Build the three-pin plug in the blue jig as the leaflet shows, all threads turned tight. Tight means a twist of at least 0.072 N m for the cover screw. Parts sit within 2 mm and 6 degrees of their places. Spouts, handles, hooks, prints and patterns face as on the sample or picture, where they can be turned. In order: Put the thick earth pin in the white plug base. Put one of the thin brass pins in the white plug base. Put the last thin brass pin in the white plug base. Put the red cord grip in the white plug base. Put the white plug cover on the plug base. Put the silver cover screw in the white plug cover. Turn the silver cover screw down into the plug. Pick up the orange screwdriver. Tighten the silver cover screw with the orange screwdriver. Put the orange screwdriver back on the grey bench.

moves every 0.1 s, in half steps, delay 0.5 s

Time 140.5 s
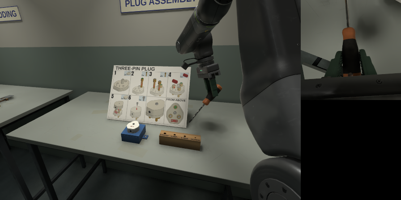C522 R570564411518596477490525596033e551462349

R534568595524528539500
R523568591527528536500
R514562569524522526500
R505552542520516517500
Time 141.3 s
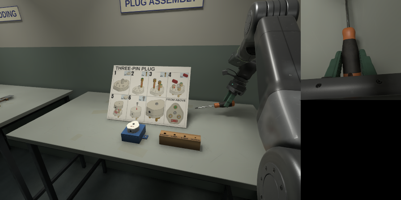C522 R597594447455589503519506598033e584499373

hold
R496498497
hold
hold
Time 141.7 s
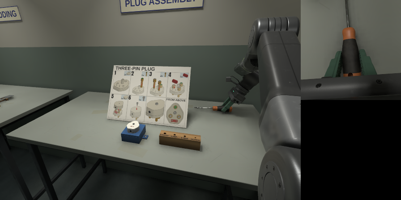C522 R597601452450586512525500597033e587503374

hold
hold
hold
R496498497
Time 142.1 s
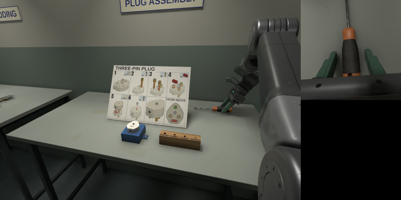C522 R597601452450586512525500597054e586503374

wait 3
R499490498
R498478496
R496452493
R496426488
R493416472
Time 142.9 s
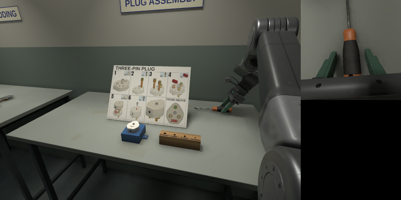C522 R597601451450586512525500597054e586503374

R489426461
R491450469
R495476485500500500500
R497492495
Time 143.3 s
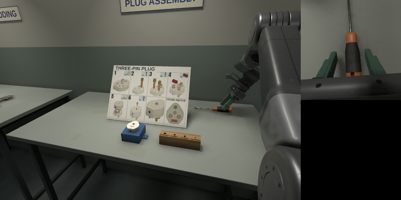C522 R596594451450586513525500597054e586499372

R498496496
hold
hold
hold
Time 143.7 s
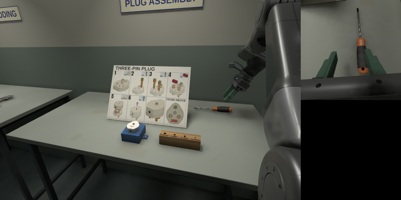C522 R595580444450586513525500597054e583485365

hold
hold
hold
hold
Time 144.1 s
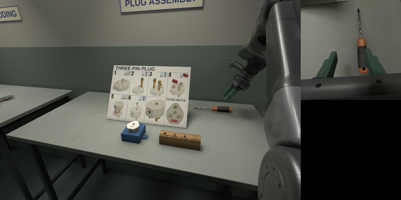C522 R595580444450586513525500597054e583485365

hold
hold
hold
hold
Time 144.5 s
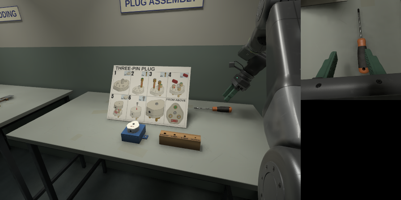C522 R595580444450586513525500597054e583485365

hold
hold
hold
hold
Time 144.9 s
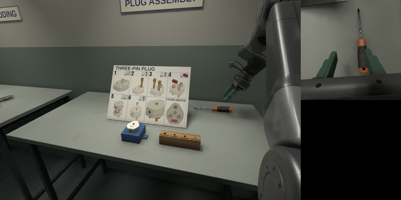C522 R595580444450586513525500597054e583485365

done
